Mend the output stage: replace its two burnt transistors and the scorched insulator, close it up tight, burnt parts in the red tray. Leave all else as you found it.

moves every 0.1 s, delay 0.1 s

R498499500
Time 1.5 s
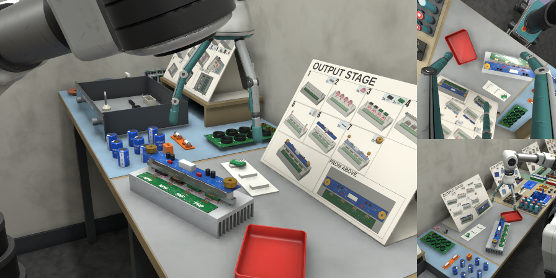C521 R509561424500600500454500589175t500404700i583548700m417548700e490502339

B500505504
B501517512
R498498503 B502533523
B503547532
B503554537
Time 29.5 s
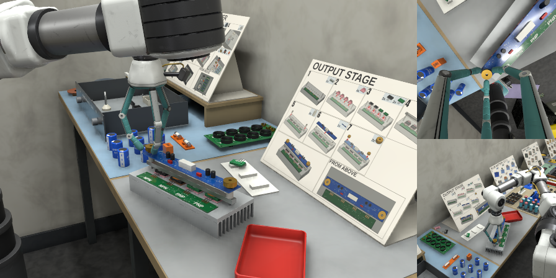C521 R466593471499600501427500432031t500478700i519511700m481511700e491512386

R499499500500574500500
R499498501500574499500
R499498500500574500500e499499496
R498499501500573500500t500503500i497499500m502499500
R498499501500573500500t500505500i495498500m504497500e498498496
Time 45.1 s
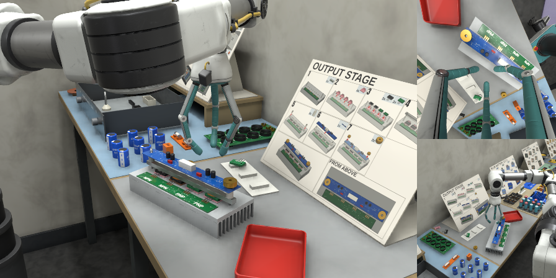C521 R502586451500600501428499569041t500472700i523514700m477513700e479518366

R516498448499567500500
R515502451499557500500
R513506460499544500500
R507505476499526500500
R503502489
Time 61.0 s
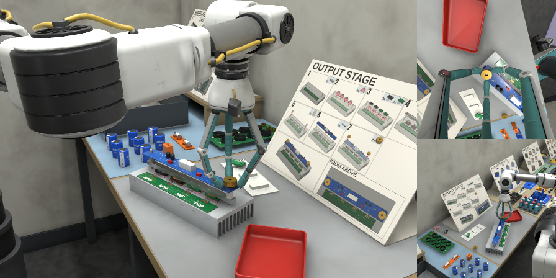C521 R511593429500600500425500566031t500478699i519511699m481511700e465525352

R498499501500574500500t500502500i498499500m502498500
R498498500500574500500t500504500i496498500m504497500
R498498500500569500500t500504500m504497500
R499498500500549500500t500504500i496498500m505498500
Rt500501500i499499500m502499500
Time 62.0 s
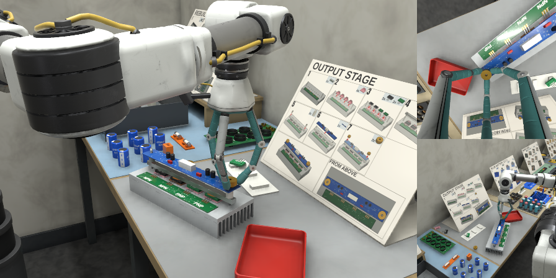C521 R511593429500600500537500593021t500482699i515508699m486509699e466525352

R498498500500451500500
R499498500500434500500m510492496
R499498500500428500500i492493497
R499498501500427500500t500509497i491491496m513494495
R499498501500426500500t500511497i490489496m515494495
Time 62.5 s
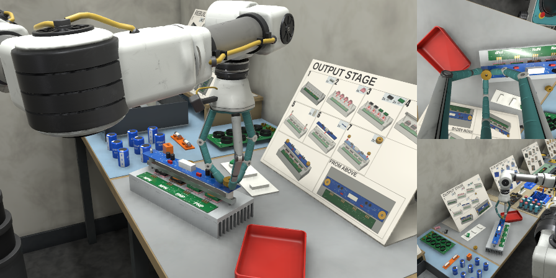C521 R511593429500600500459500591021t500482699i513510699m484507699e466524352

R499498501500426500500t500512496i488488495m517493494
R499498500500426500500m516493495
R498498500500426500500
R498498500501426500500m515492495
R498498500501426500500
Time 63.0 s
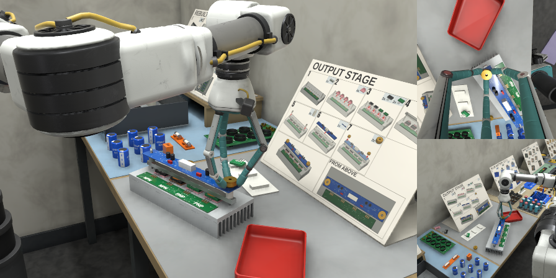C521 R511593429499600500400499503021t500483699i514509699m485508699e466524352

R499498500500426500500
R499498501500426499500i488487494m515493494
R499498501500426500500
R499498501500426500500
R499498501500426500500
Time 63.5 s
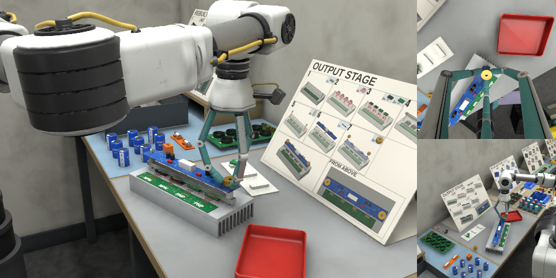C521 R511593429499600500454499411021t500483699i514509699m486508699e466525352

R499498501500426500500
R499498501501427500500
R499498501501427500500
R498498501500426500500
R498498501500426500500
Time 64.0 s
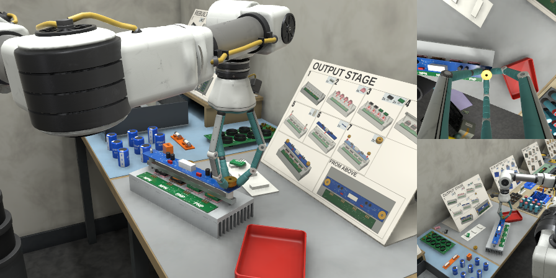C521 R511593429500600500559500420021t500483699i514509699m486508699e466524352

R498498501500426500500
R498498501500426500500e499501498
R498498501500434500500t500508498i491490496m512494496
R498498501500476500500t500503499i497496499m504498499
R498498501500523500500t500499500i501500500m499500500
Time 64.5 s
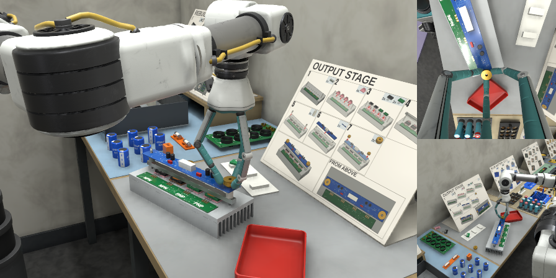C521 R511593429501600500599500513021t500482699i514509699m485508699e466525352

R498498501500558500500t500499500i501501500m499501500
R499499501500570500500t500498500i501501500m498500500
R499499500500573500500t500498500i501502500
R499499500500574500500t500499500
R498498500500574500500
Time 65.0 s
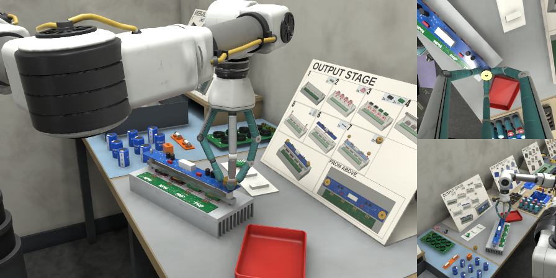C521 R511593429500600499575500433027t500480699i517511699m483510700e466525352

R499498501500574500500i501500500m499500500
R499498500500574500500t500499500i502500500m498501500
R499499500500574499500
R498499500500574499500m499501500
R498499501500574500500t500499501
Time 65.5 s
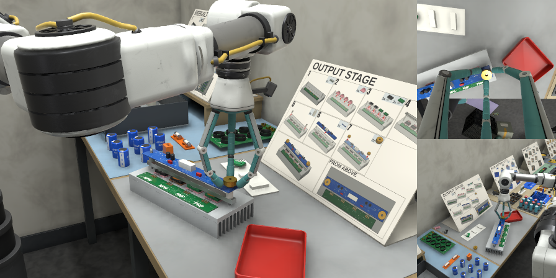C521 R511593429499600500483500401030t500479699i519511699m481510700e466524352

R498498501500574500500
R499498501500574500500
R499498500500573500500
R499499500500573500500e500502499
R499499500500574500500
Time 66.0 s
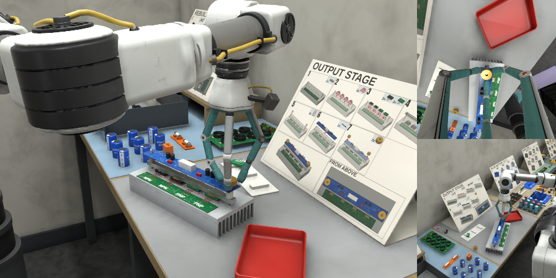C521 R511592429500600500404500472031t500478700i519511699m481511700e466524352

R499499501500574500500
R498498501500574500500
R498498501500574500500
R498498500500574500500
R499499500500574500500t500504500i498499500m503499500
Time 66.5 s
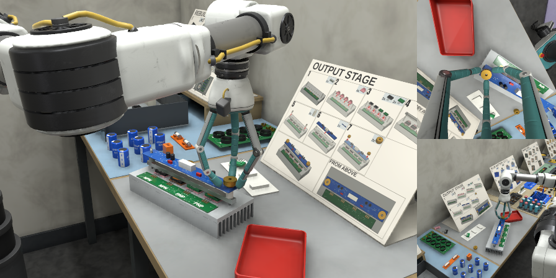C521 R511592429500600501433500575031t500478700i519511699m481511700e465524352

R499499500500573500500t500506500i496497500m505498500
R499499501500569500500t500506500m505497500
R498499501500549500500t500502500i496498500m505497500
Rt500505498i495499498m504497498
R498498501500508500500t500510496i490495496m509494496
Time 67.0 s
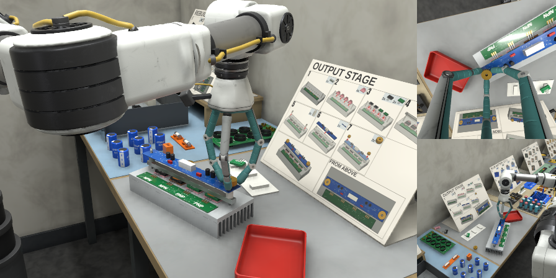C521 R511593429501600500534500594023t500482700i516509700m485509700e465524352

Rt500512496i488494496m512493495
Rt500512496i487492495m513492495
R498498501500496500500t500513496i485491495m515491494
R498498501500475500500
R498498501500451500500
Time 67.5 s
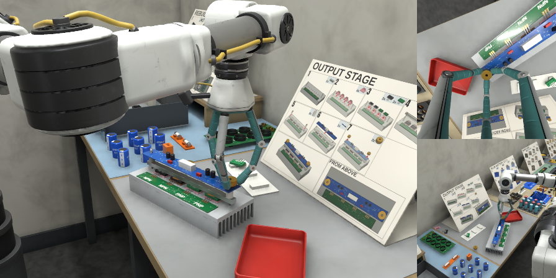C521 R511593429500600500534500594021t500483699i515509699m485508699e465524352

R499498501500434500500t500509497i492492496m511495496
R499498501500428500500m512496496
R499498501500427500500t500511497i491491496m514495496
R498498501500426500500t500512496i488490495m514494495
R498498501500426500500t500514496i486489495m515493495
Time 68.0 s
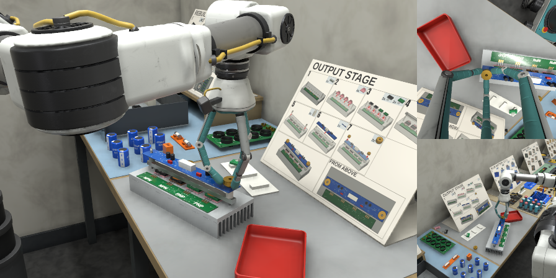C521 R511593429500600500449500586021t500483699i515509699m485508699e466524352

R498498501500426500500
R498498500500426500500t500513496
R498498500500426500500
R498498500500426500500
R498498501500426500500
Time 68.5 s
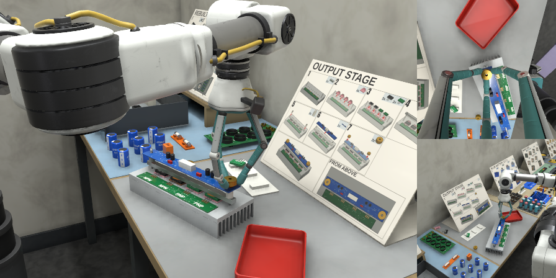C521 R511593429499600500402499480021t500483699i515509699m486508699e466524352

R499498501500426500500
R499498500500426500500
R499498500500426500500
R499498500500427500500
R499498501501427500500
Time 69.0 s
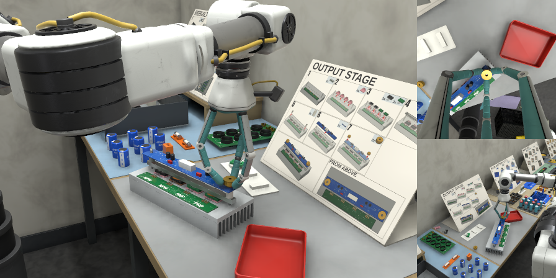C521 R511593429499600499475499403021t500483699i515509699m486508699e466524352

R499498501501426500500
R499498501500426500500i486488494m515492494
R498498501500426500500
R499498501500426500500
R499498501500426500500e499500498
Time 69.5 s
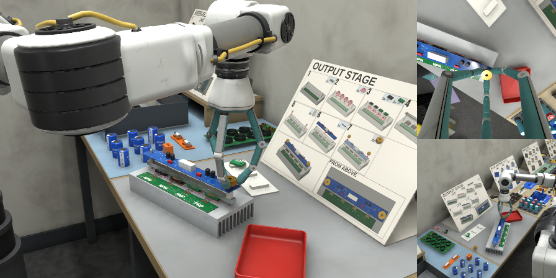C521 R511593429500600499576500435021t500483699i515509699m486509699e466524352

R499498501500426500500
R498498501500434500500t500510497i490491496m512494496
R498498501500476500500t500503499i497497499m504498499
R498498501500523500500t500499500i501500500m500501500
R499498501500558500500t500499500i501501500m499501500
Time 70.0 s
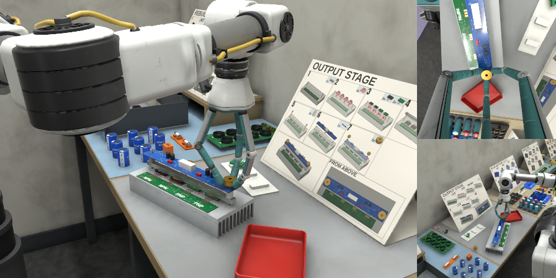C521 R511592429500600499600500509022t500483699i516509699m485509700e466524352

R499498501500570500500t500498500i501501500m498500500
R499499500500573500500t500498500i502502500
R498499500500574500500t500497500i503502500m498500500
R499499500500574500500i502501500
R499498500500574499500
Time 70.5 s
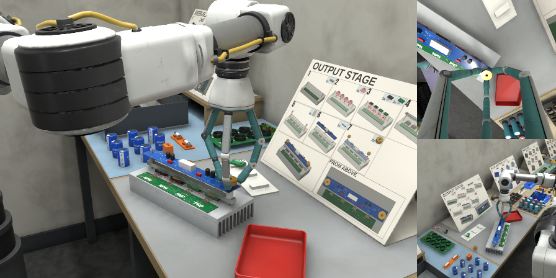C521 R511592429499600499558500418029t500479699i519511699m482510700e466524352

R499498500500574499500e499501498
R498498501500574500500
R498498501500574500500
R499499501500574500500
R498499500500574500500
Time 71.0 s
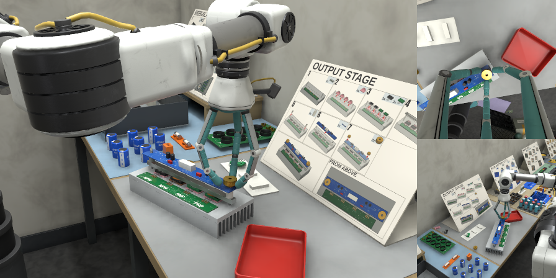C521 R511592429499600500462500408030t500478699i519511700m482511700e466524352

R498499500500574500500
R498498500500573500500
R499498501500573500500
R499498501500574500500
R499499500499574500500
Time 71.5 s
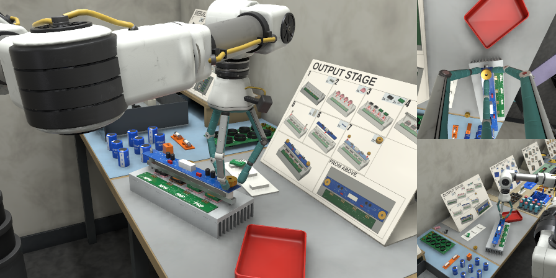C521 R510592429500600501400500505030t500478699i519511700m482511700e465523352

R499499500499574500500
R499499500500574500500
R499498501500574500500
R498498501500574500500t500503500i498499500m504498499
R499498501500573500500t500505500i496497500m505497499
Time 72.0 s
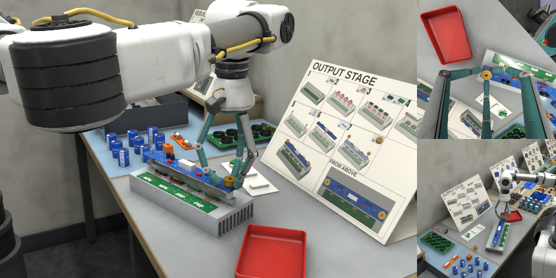C521 R511592429500600500462500592030t500478699i519511700m482511700e465523352

R499499501500569500500t500505500i496497500m505497500
R498499500500549500500t500501500i496497500m500499500
Rt500503499i496499499m503498499
R498499501500508500500t500508497i491496496m509494496
Rt500512496i486493495m515490494
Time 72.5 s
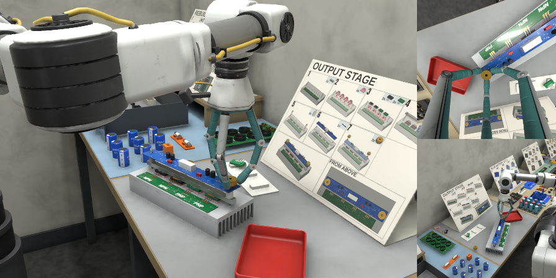C521 R510592429500600500536500593023t500482700i515508700m484510700e465523352

Ri488494496
R499498500500496500500t500508498i491496497m511492496
R499498500500475500500
R499498500500451500500
R499498501500434500500e500502499
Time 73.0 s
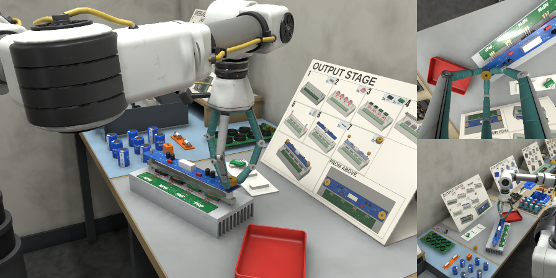C521 R510593429500600500521500598021t500482699i514509699m485509699e465523352

R499498501500428499500
R499498501500427500500t500510497i490493496m514493495
R499498501500426500500t500511497i488492496m515493495
R499498501500426500500t500513496i487490495m517492494
R499498501500426500500
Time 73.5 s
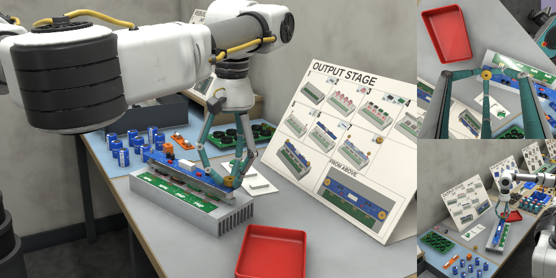C521 R511592429500600500424500564021t500483699i514509699m485508699e466524352

R498498500500426500500t500512496m516492494
R498498501500426500500
R498498501500426500500
R498498501500426500500
R498498500500426500500
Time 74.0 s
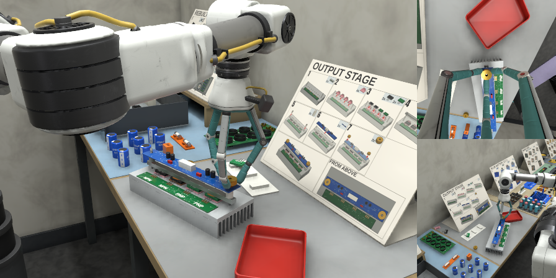C521 R511592429499600500409499459021t500483699i515509699m486508699e466524352

R498498500500426500500
R499498501500426500500i487489494m516493494
R499498501500426500500
R499498501500426500500
R499498500501426500500
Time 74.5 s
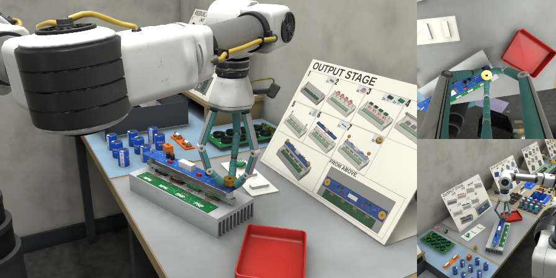C521 R511592429500600499497499400021t500483699i515509699m486509699e466524352

R499498500500426500500
R499498500500426500500e499502499
R499498501500426500500
R499498501500426500500
R498498501500426500500
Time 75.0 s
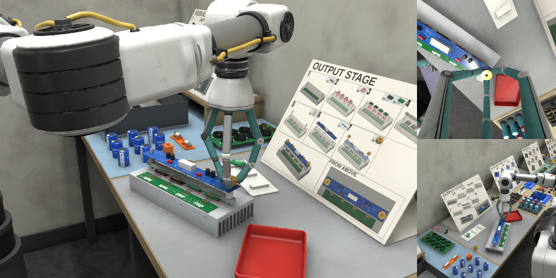C521 R511592429500600499589500454021t500483699i515508699m486509699e466525352

R498498501500426500500
R498498501500426500500
R499498501500430500500i485490495m515490494
R499498501500451500500i485492495m514488494
R499498501500475500500
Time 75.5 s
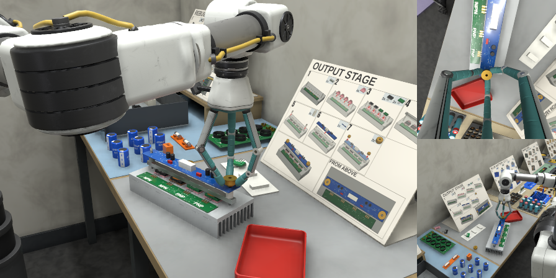C521 R511592429501600500582499558021t500483699i516507699m487511699e465524352

hold
Rt500508498i490496497m509491496
hold
hold
R498496500
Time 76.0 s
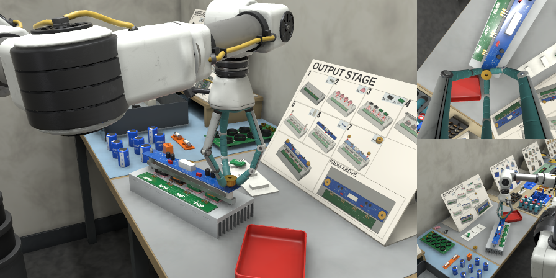C521 R511592429500600500574500568021t500482699i515509699m485508699e466524352

R498494500
R498492500i490493496m512494495
R499492501
R499492501t500510497
R499492501i489493496m512493496
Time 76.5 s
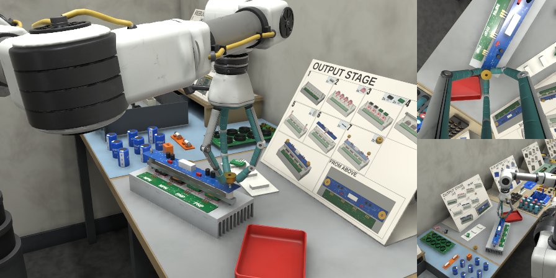C521 R511590429500600500574499568021t500482699i515508699m486508699e465524352

Ri488492496
Rm512492496
hold
Rt500511497i487492495
Rm513492495
R500498501500501500500i486491495m513491495
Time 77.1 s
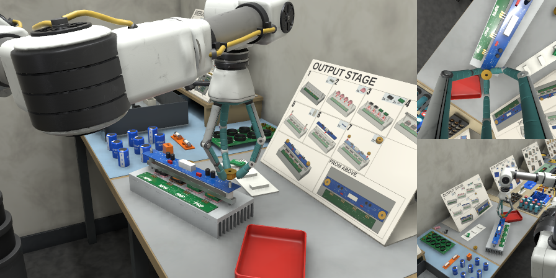C521 R511589429500600500574499568021t500483699i515508699m486508699e466524352

R510498507500507500500m514491495
R522499516500516500500t500512496i486491494e524524519
R537501526500530500500m514491494e535535533
R547504532500543500500i485490494
R551510535499552500500
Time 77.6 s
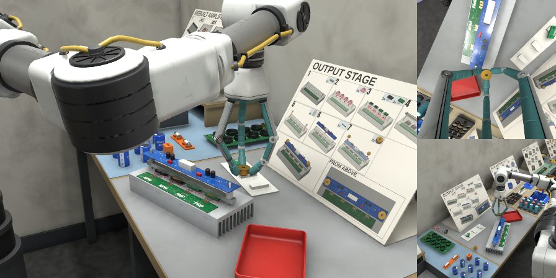C521 R520589435500600500588500548021t500483699i515508699m486508699e472531358

R551517536499557500500
R547527533499558499500
R541536528499557499500
R530546520500550498500
R518550512500541498500
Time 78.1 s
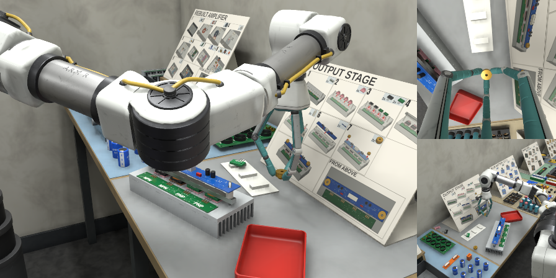C521 R541600449498600500594502466021t500483699i515508699m486508699e487546379

R508541505500526498500
R502525501t500509497i489492496m511494496
R500510501t500503499i496497499m504498499
Rt500499500i501500500m499500500
Rt500499500i501501500m499500500
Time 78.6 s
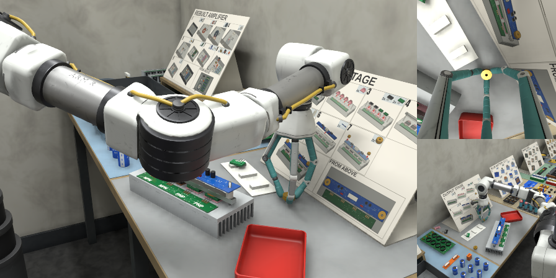C521 R544614451500600500580500440023t500481699i516509700m485509699e488552383

R498499500t500498500i501501500m498501500
Rt500498500i502501500
Rt500495500i504503500m495503500
Ri504503500m495503500
Ri503502500
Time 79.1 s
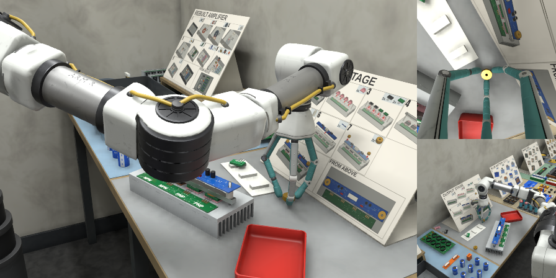C521 R544614451500600500580500440032t500477699i520511700m481511699e488552383

Rt500499500m498501500
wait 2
R499492500
R498483500500502500500t500502500i498499500m502499500
R495467500500509500500t500503499i495497499m504498499
R489455500500519500500t500507498i490494497m509494497
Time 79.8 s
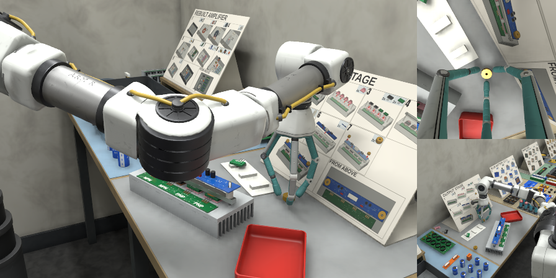C521 R544612451500600500580500440036t500475699i521512700m479513699e488552383

R478450500500529500500t500501500i499499500m501499500
R466453500500537500500t500504500i496498499m504497499
R455461499500543500500t500497502i505503502m496503502e493482481
R447470499500548500500t500498501e490482477
R442477498500550501500e488485477
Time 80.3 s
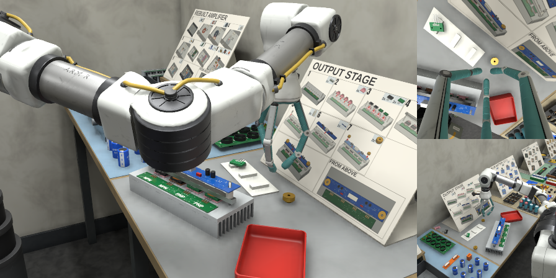C521 R532592451501600500541500409027t500479699i517510699m483510699e486544377

R440483499500551501500e487489478
R439488499500551501500
R439491499500550501500
R438494499500546501500
R440497499500542501500
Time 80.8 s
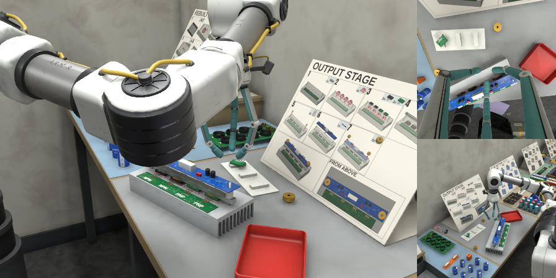C521 R506586450501600500466501406031t500478700i519511700m481511699e481539368

R448501499500533501500
R460505499501524501500
R476505500501514502500
hold
R496500501500502501500
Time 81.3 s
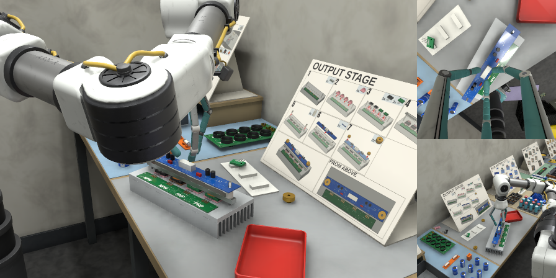C521 R489587449501600500432501426031t500478700i519511700m481511699e478537364

hold
hold
hold
hold
R498504500
R498509499499499500500
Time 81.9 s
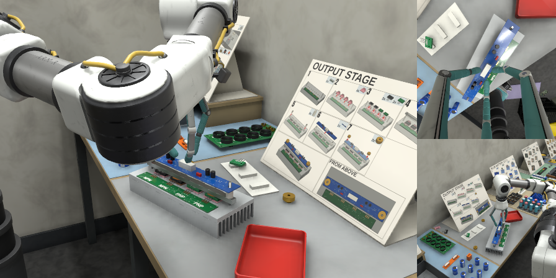C521 R488588449500600501431500428031t500478700i519511700m481511699e478537364

R498512499
R499511500
R499509501
R498507500
hold
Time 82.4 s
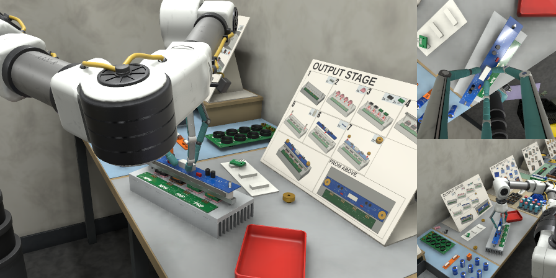C521 R488593449500600500432500427031t500478700i519511700m481511699e477537363

hold
R499499501
Rt500503500i497498500m502498500
Rt500505500i495497500m504497500
Rt500505500
Rt500505500i495497500m504498500
